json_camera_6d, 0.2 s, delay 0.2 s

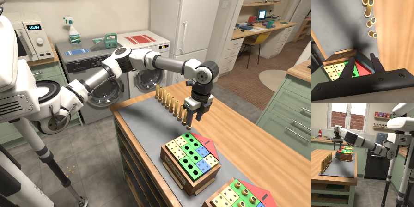R 161 70 663, -4 78 63, 84 -31 44, 47. Base. Camera 606, 4 -77 -63
{"arm": {"position": [0.161, 0.070, 0.663], "rotation": [-0.540, -0.546, 0.640, 0.840, -0.313, 0.442], "gripper": 0.047}, "base": [0.000, 0.000, 0.000]}

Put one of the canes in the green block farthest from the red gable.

{"arm": {"position": [0.174, 0.037, 0.724], "rotation": [-0.541, -0.548, 0.638, 0.840, -0.315, 0.441], "gripper": 0.047}, "base": [0.000, 0.000, 0.000]}
